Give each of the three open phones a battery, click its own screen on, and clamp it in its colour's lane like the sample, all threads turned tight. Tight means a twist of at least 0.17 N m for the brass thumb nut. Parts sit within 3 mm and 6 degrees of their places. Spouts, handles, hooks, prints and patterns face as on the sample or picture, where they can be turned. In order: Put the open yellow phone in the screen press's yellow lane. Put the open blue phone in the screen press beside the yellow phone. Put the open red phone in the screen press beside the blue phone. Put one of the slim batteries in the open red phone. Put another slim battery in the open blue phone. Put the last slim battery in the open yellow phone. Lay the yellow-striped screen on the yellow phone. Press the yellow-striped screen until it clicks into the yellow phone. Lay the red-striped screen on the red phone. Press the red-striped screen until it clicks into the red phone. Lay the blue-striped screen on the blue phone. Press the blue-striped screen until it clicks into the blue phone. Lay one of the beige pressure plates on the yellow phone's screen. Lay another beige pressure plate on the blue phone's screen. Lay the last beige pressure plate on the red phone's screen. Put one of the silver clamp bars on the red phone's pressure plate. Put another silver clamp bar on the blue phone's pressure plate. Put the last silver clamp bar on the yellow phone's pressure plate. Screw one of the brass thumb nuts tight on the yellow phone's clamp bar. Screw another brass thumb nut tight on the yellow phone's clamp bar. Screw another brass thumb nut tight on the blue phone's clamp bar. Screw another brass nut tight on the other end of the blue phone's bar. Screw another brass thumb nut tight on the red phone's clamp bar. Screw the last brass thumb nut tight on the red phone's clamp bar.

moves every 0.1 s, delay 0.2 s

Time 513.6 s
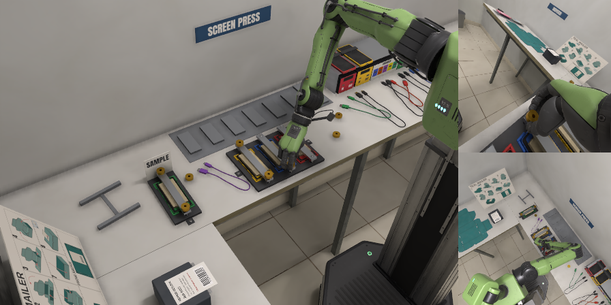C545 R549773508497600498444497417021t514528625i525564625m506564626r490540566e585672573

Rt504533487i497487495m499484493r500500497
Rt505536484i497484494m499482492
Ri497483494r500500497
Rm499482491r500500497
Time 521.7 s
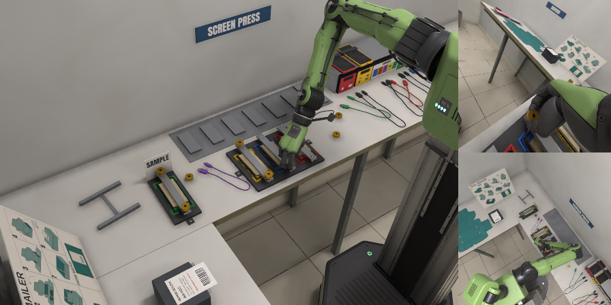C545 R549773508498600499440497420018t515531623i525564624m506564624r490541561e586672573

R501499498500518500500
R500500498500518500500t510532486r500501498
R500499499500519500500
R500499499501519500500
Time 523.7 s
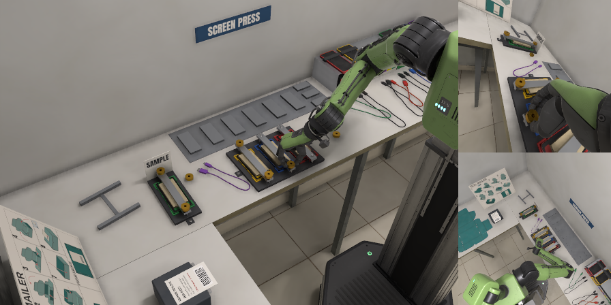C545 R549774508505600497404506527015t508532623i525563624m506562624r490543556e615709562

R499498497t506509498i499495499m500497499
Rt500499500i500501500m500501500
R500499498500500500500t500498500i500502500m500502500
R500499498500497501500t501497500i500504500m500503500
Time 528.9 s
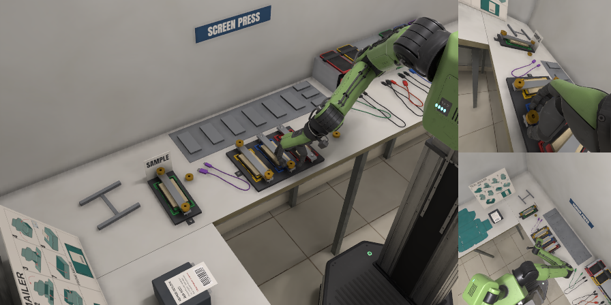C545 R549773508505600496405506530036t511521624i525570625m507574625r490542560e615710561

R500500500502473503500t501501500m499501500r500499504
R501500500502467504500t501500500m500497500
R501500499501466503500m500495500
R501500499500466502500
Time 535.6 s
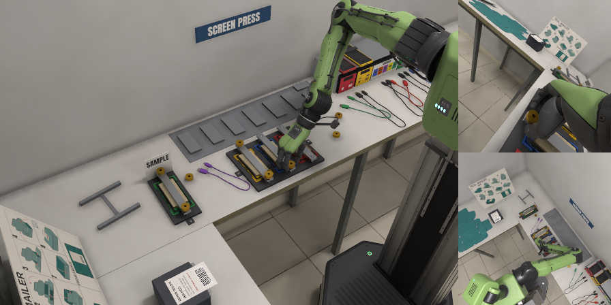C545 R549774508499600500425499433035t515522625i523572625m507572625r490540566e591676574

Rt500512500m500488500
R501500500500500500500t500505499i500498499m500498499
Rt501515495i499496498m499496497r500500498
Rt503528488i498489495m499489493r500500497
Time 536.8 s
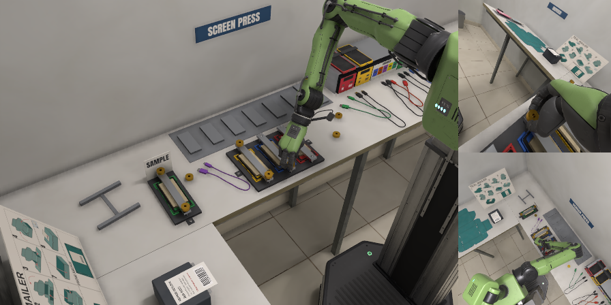C545 R549774508498600498444497417018t514531624i524564625m505563624r490540560e585671573

R500499498500524500500
R500499498500523500500t511534485i498485494m500484493r500501499
R500500499500521500500
R500499499500514500500t516534485m500482492r500501499
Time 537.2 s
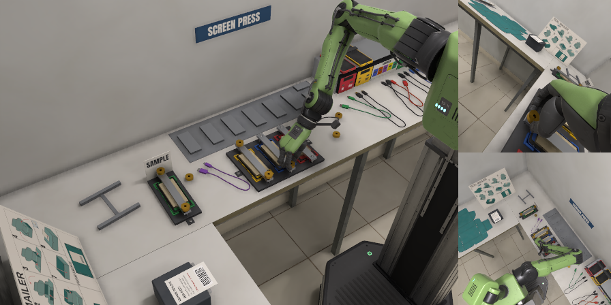C545 R549774508499600499419499442017t507531623i524562625m505564625r490541557e594678574

hold
hold
R499500500t507526490i497491497m499485494r500501499
Rt502509497i499497499m499495498r500501500
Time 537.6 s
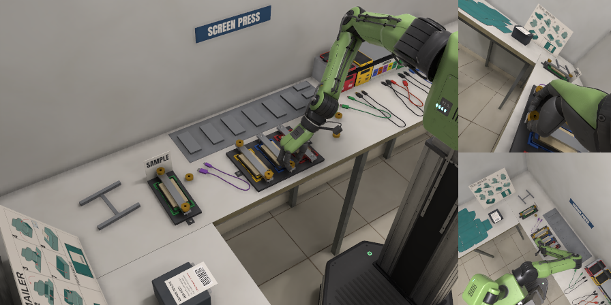C545 R549773507499600499410499456017t514531624i524560624m507566625r490542556e600685574

Rt499499500i500501500m499501500r500500501
Rt499498500i501502500m500502500r500499501
Rt500497500i500503500m500503500
Rt500497500i500504500m500504500
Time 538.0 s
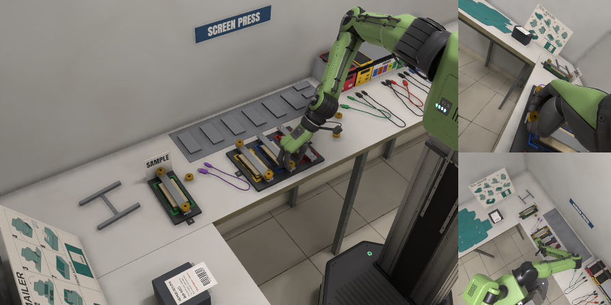C545 R549773507499600499410499456020t513529624i524561624m507567625r490543557e601685574

Rt501493500i500508501m500505500r500499504
R500500500i500507501m500502500r500499505
Rt502496500r500498506
Rt501499500i499502500r500499505
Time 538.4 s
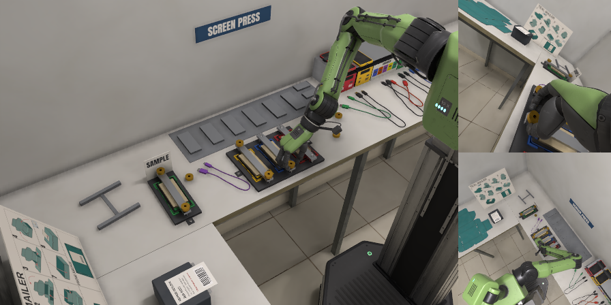C545 R549773507499600499410499456031t513524624i524568625m507572625r490541559e600685574

Rr500499504
hold
hold
R500496500501500499500
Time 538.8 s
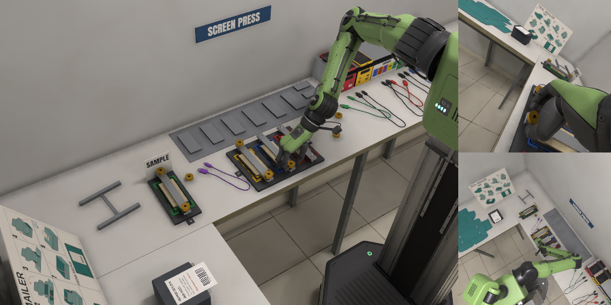C545 R549773507499600499410499456035t514522624i524571625m507571625r490540565e600685574

R499491500502501498500
R495487501502505498500
R490485501502510499500
R487487503502514501500
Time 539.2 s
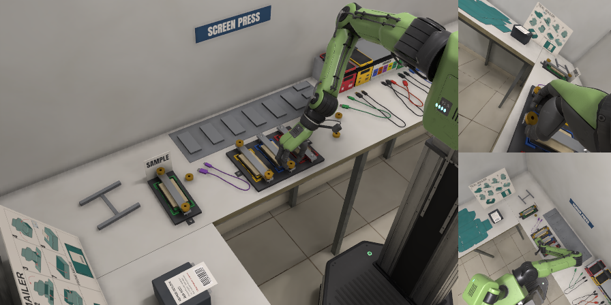C545 R549771508501600501410501457035t514522624i524571625m507571625r490540565e597682574

R485492506501515503500
R484496507499516504500
R482499508499516504500t501499500i500502500m500502500
R481501508499515504500
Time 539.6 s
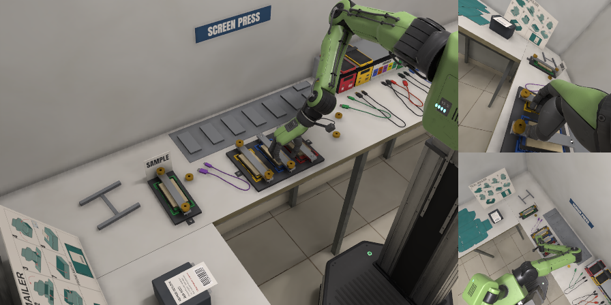C545 R543766509500600503403500474035t514522624i524571625m507571625r490540565e591679574

R481503508499516504500
R480504507499516504500
R480505507500515503500
R483504505500513502500
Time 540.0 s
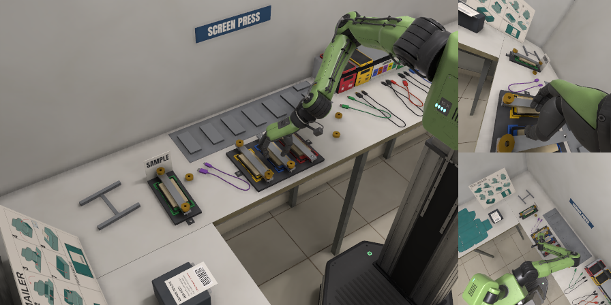C545 R535767513494600501400494498037t515521624i524573625m507573625r490540565e597688572

R487503503500509502500
R492501502500504501500
hold
hold
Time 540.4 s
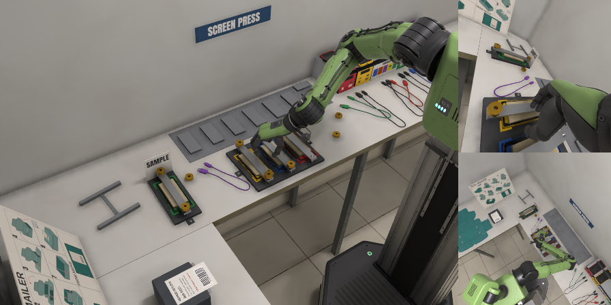C545 R528769516491600502402491517038t515521624i524573625m507573625r490540565e601700567

hold
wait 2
B504500500
B515500500
B530500500
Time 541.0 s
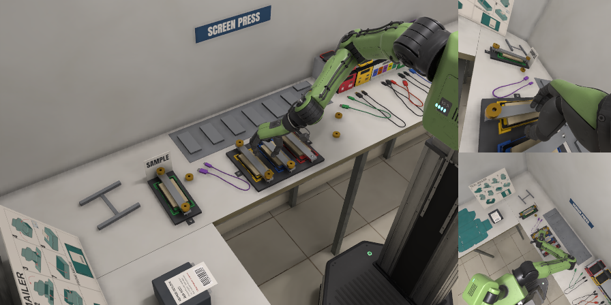C545 R527769516490600502402490518038t515521624i524573625m507573625r490540565e601700566

B543500501
B552500501
B556500501
B553500500
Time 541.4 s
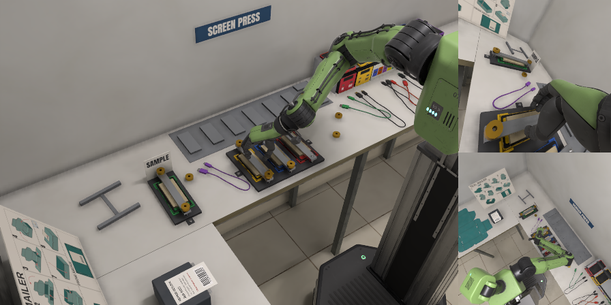C545 R518768510490599502402490518038t515521624i524573625m507573625r490540565e591700561

B546500500
B534500500
B520500500
hold
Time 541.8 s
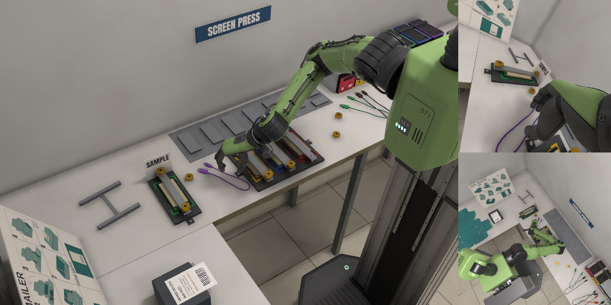C545 R499769499491600503402490518038t515521624i524573625m507573625r490540565e571700549

hold
hold
hold
hold
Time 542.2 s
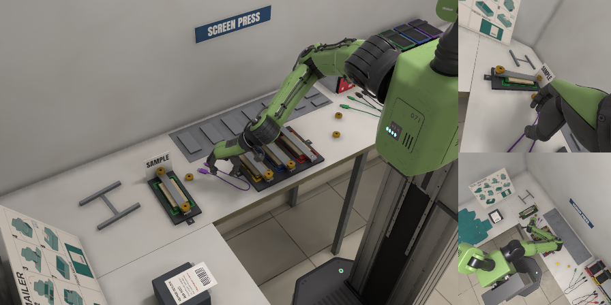C545 R493769495490600502402490518038t515521624i524573625m507573625r490540565e567700546

hold
hold
hold
R495501501500504500500
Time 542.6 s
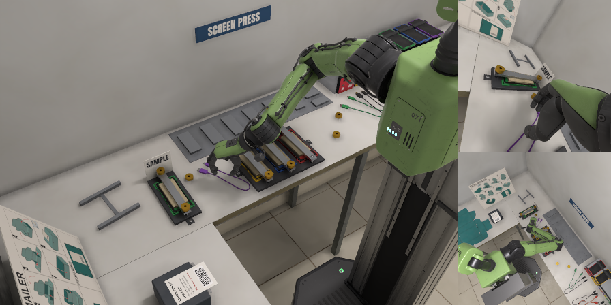C545 R493769495490600503402490518038t515521624i524573625m507573625r490540565e567700546

R487503502500509501500
R480506504499513501500
R476507506499516500500
R473506507500517500500
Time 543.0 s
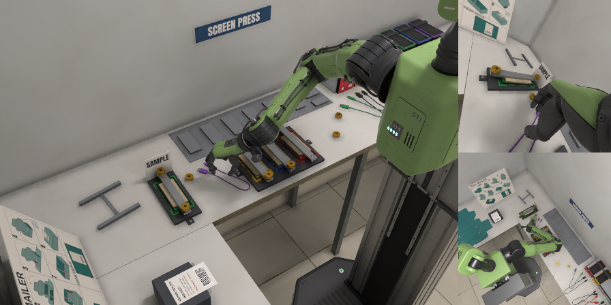C545 R492769496490599503403490522038t515521624i524573625m507573625r490540565e567704543

R472505507500518499500
R472505507499518498500
R472505507499517498500
R472505507499517497500
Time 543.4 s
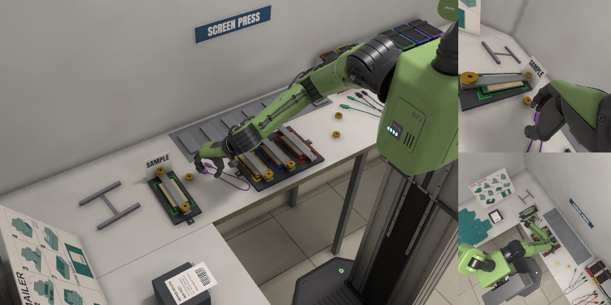C545 R480773499492600504413491548038t515521624i524573625m507573625r490540565e563716532

R474506506498517497500
R480505505498513498500
R487503504499509498500
R494501502499505499500
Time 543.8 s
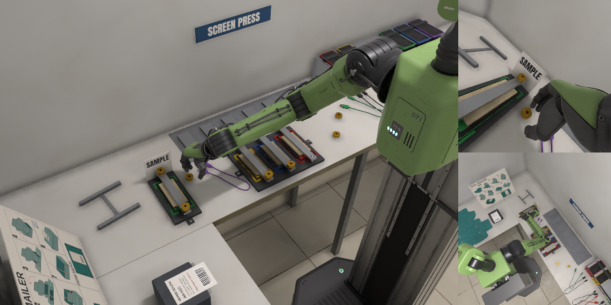C545 R468776501497600503428496569038t515521624i524573625m507573625r490540565e553722519

hold
R500499501500500500500
hold
R500500501
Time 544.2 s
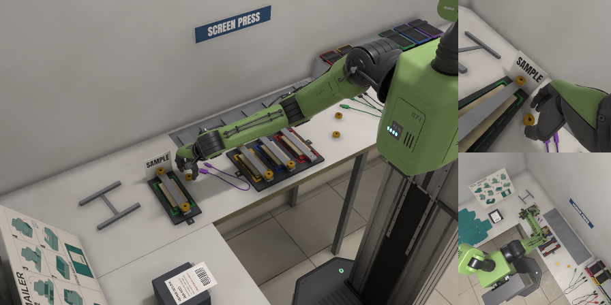C545 R464777502499600501435499576038t515521624i524573625m507573625r490540565e549722515

R500502501
R500505502
R500509502499500500500
R501511501
R501509500499500500500
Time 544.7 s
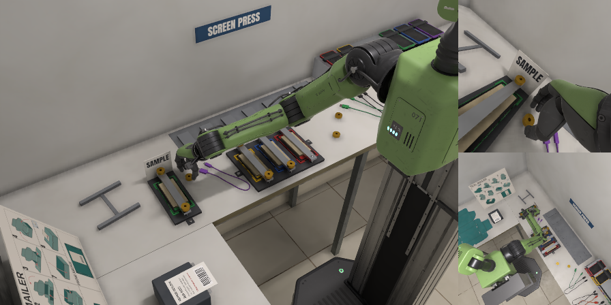C545 R464778503499600502434498575038t515521624i524573625m507573625r490540565e549722515

R500506500
hold
R500501500500500500500
Rt500504500i500497500m500496500
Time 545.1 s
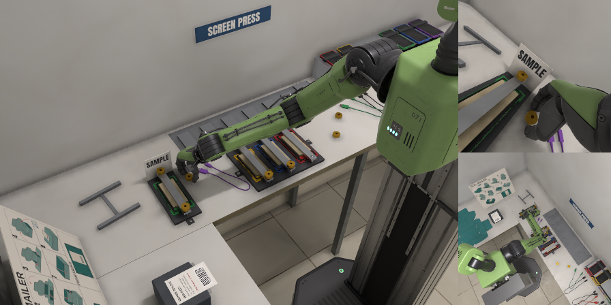C545 R464782503500600500434500575038t515521624i524573625m507573625r490540565e549723514

Ri500496500m500495500
Rt500504500i500496500m500495500
Rt500503500i500496500m500495500
Rt500503500i500496500m500495500
